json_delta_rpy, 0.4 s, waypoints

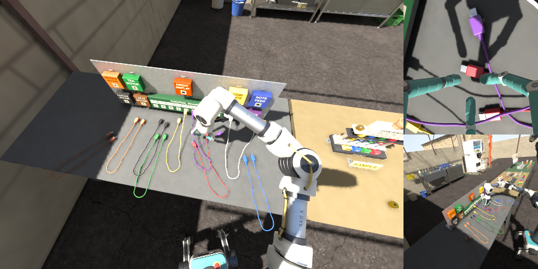R 765 -94 45, 22 -2 -98, -87 45 -20, 33, tips 0 -23 199, 20 11 199, -20 11 199. Base. Camera 403 -16 750, 45 -8 -89, -18 -98 0

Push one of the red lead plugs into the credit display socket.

{"arm": {"position": {"x": -17.4, "y": 23.5, "z": 2.0}, "rotation": {"roll": -5.1, "pitch": -9.2, "yaw": 24.4}, "thumb": {"thumb_x": 0.0, "thumb_y": 0.7, "thumb_z": 0.0}, "index": {"index_x": -0.1, "index_y": 0.0, "index_z": 0.1}, "middle": {"middle_x": 0.0, "middle_y": -0.3, "middle_z": -0.1}}, "base": {"forward": 0.0, "left": 0.2, "turn_left": 0.0}}
